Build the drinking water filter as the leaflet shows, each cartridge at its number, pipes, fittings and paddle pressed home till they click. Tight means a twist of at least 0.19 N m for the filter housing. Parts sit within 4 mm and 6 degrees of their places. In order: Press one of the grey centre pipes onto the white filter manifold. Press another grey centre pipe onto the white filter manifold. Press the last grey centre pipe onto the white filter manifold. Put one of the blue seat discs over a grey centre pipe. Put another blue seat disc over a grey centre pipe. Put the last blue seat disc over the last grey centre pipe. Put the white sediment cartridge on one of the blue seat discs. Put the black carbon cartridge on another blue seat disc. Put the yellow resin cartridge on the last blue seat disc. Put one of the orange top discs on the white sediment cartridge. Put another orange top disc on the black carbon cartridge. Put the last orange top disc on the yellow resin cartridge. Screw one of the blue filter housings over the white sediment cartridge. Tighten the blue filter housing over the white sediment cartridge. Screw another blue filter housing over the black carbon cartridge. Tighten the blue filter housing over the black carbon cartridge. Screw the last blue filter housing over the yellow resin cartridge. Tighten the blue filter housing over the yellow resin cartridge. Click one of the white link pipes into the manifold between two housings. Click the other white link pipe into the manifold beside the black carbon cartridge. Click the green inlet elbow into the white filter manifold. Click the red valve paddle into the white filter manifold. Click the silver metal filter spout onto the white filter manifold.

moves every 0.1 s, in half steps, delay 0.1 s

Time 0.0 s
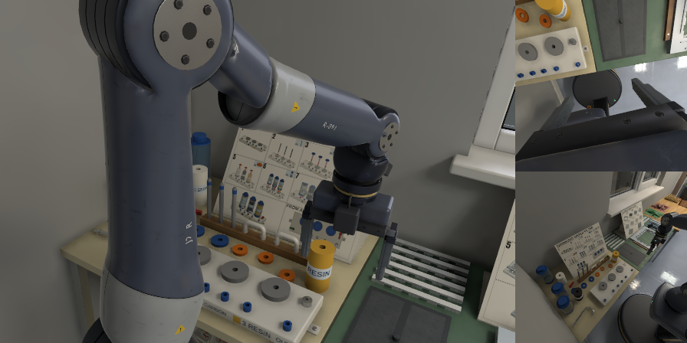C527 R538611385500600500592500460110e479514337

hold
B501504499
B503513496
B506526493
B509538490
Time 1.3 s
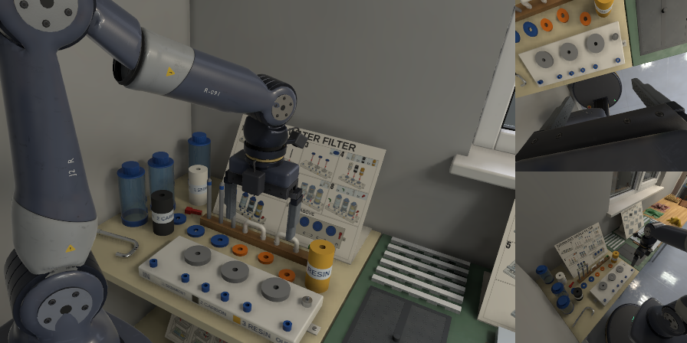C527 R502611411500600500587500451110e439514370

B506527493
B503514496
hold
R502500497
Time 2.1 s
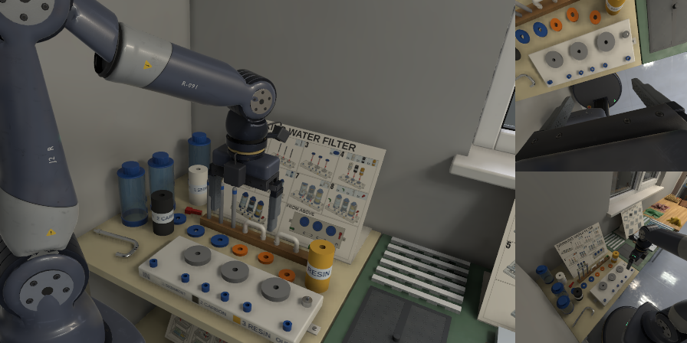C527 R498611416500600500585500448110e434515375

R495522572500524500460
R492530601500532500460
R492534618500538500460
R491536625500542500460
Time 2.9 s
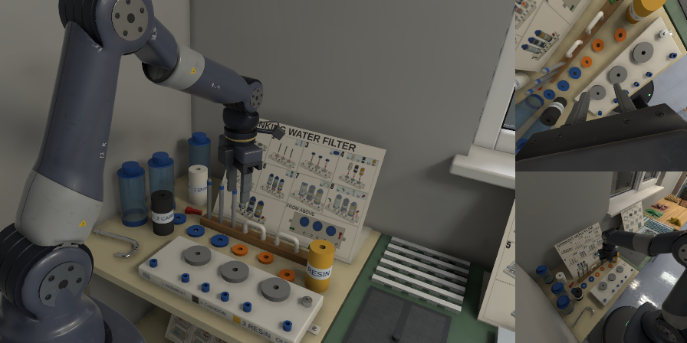C527 R494626464500600499546499411038e451525404

R492536621502540501500
R491534612502538501500
R493524586501528498500
R495514552501518498500
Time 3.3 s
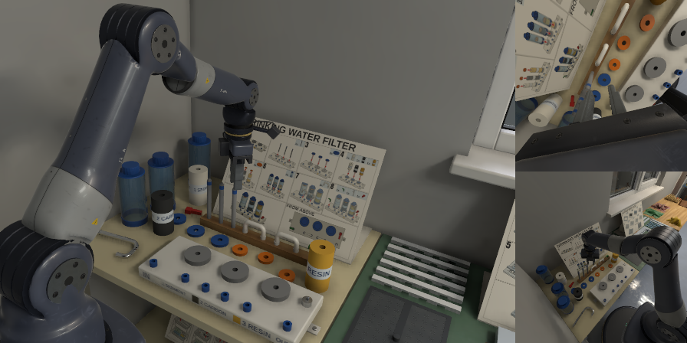C527 R492633487500600499521499402028e454536421

R500504523
hold
hold
hold
hold
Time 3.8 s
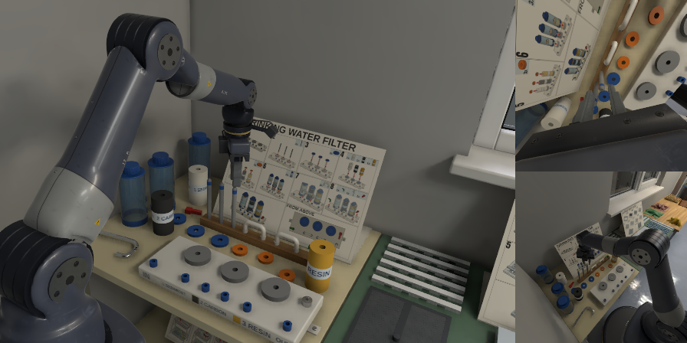C527 R492634490500600500518500402028e455538424

hold
R501498496
hold
R500496497
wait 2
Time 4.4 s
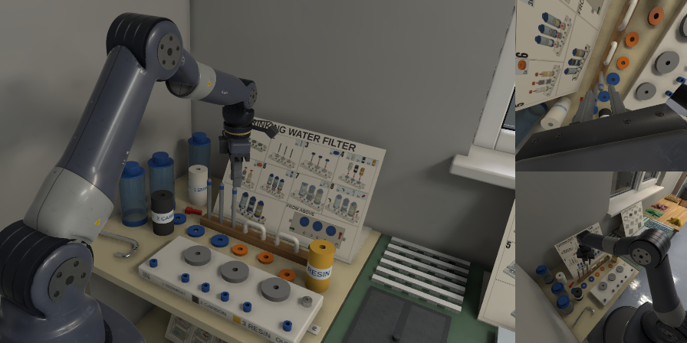C527 R492634490500600500518500402028e455537423

R497514498
R496530499502500501500
R496550499
R498562499
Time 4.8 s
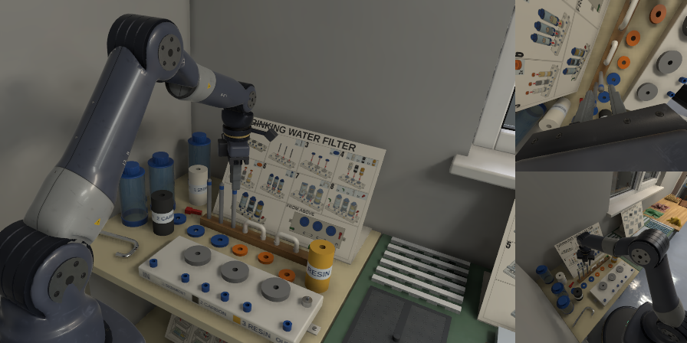C527 R491638490500600500518500402028e456539425

R498556499
R500538497
R500516497
R500504497
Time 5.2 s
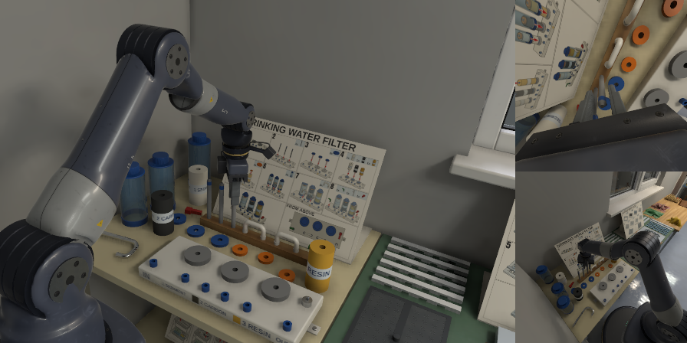C527 R491648490500600500518500402028e457542428

hold
R500498497500500500472
hold
hold
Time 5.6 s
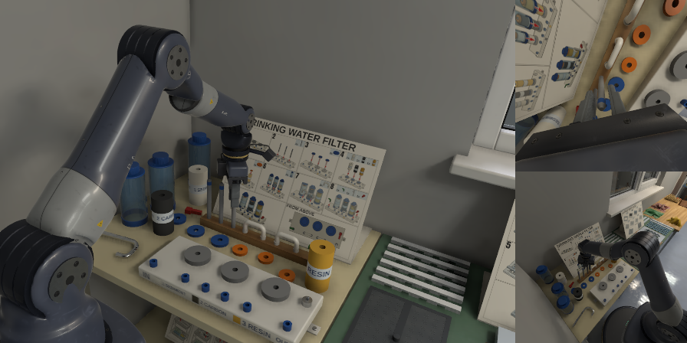C527 R491649490500600500518500402018e457543428

hold
hold
hold
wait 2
R501480498
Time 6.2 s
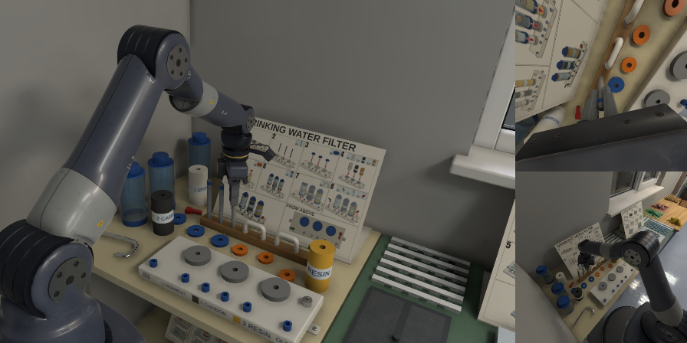C527 R491649490500600500518500402011e457543428

R500458497
R496436489
R487426477
R474442449
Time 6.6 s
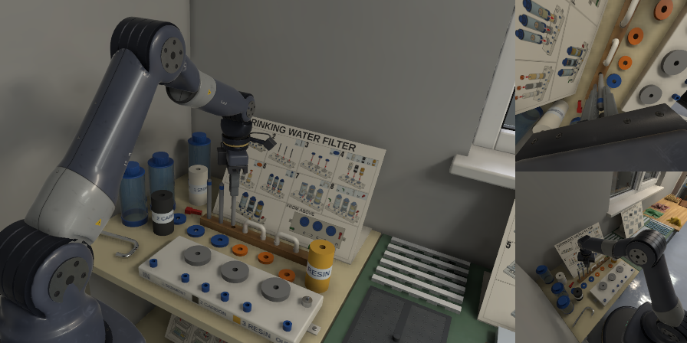C527 R490637488500600500518500402011e454537422

R461472424
R450490402
R445496391
R447498395
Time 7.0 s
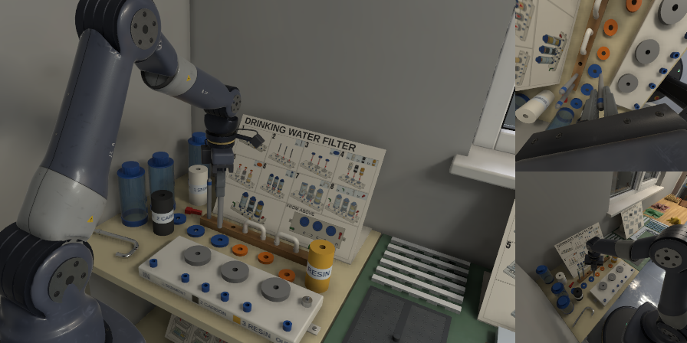C527 R481633472500600501518501402011e449528412

R453502407
R465510434
R481516462
R494512485
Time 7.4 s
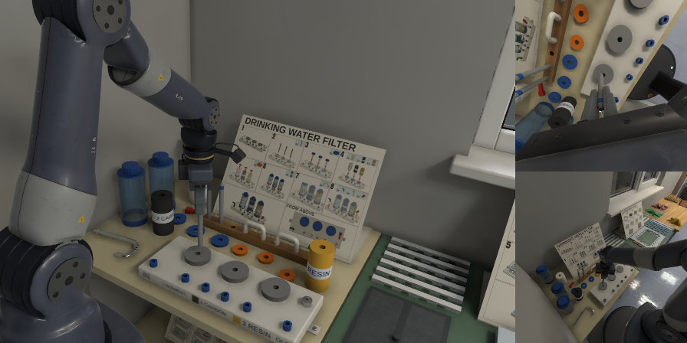C527 R472635454500600500518500402011e441520398

hold
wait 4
R500500500
hold
hold
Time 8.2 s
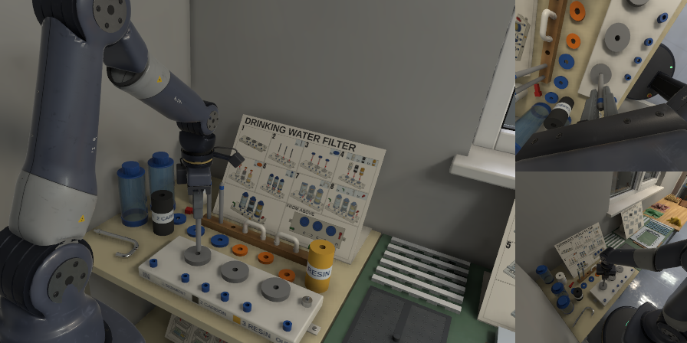C527 R472636454500600500518500402011e442520398

hold
R498502499
R498506499
R497510500
R498510499
R498510499
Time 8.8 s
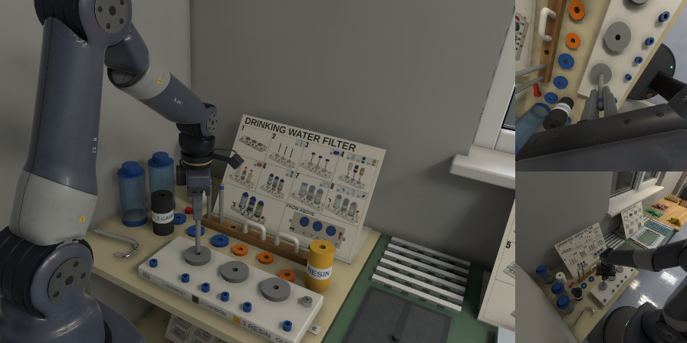C527 R472637454500600500518500402011e442520399

R501510498
R500510500
R500510500
R501510498
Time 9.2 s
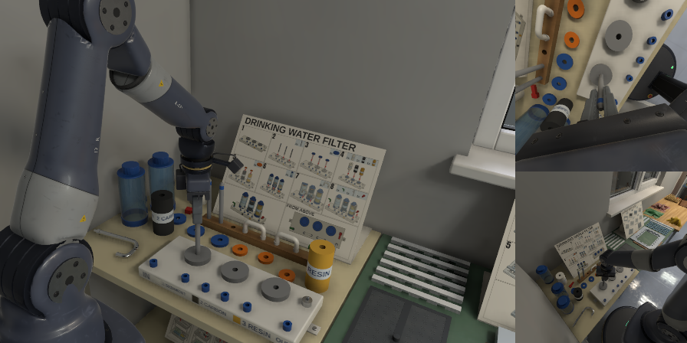C527 R471640454500600500518500402011e443521401

R501510498
R498512499
R498514499
R498518499502500501500
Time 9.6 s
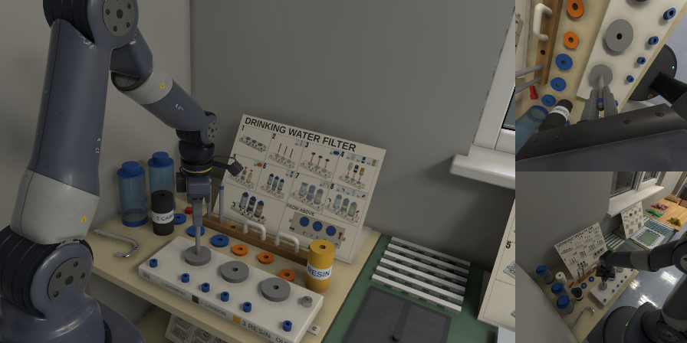C527 R471641454500600500518500402011e443522402

R500522500
R500524500
R502500501
R500500500
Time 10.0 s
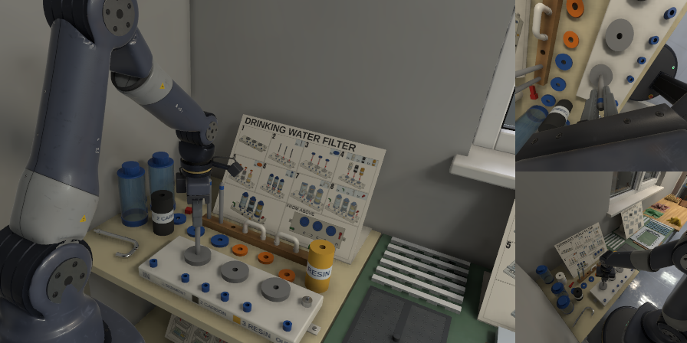C527 R472641454499600500518500402011e443522402

hold
hold
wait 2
R500500500500500500517
hold
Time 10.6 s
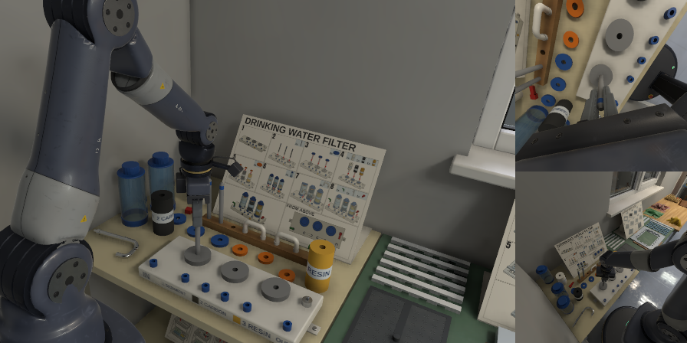C527 R472641454500600500518500402012e443522402

hold
hold
R501498498
R500484497
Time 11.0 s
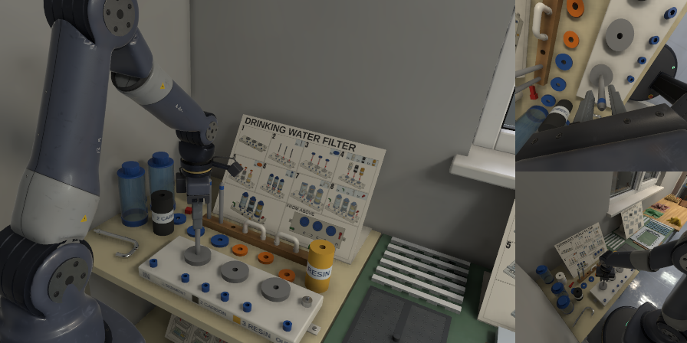C527 R472641454500600500518500402028e443522402

R500464497
R500438500
R502420504
R507434521
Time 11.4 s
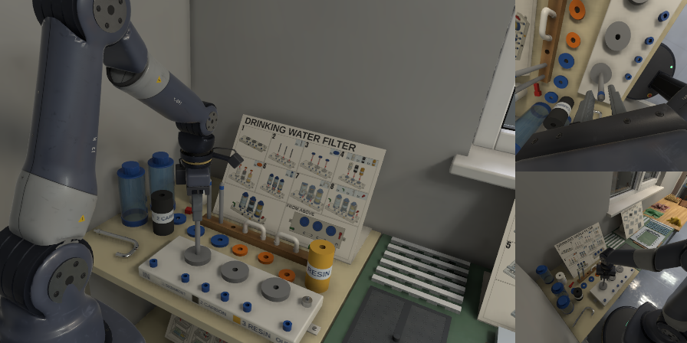C527 R472631454500600500518500402028e439519395

R514464547
R523488581
R530496607
R533500620
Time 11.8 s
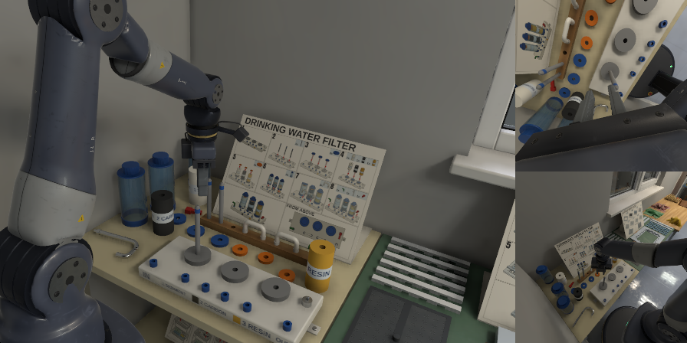C527 R474624464500600500518500402028e441521400

R532502621
R527510602
R521522577
R513538545
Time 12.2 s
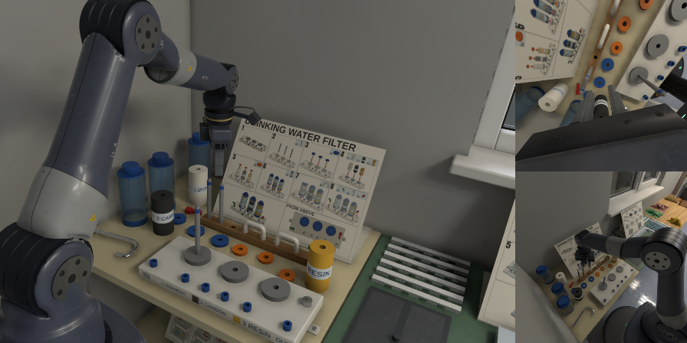C527 R482626491499600499518500402028e450535422

R505550517
R502534501
R500514497
hold
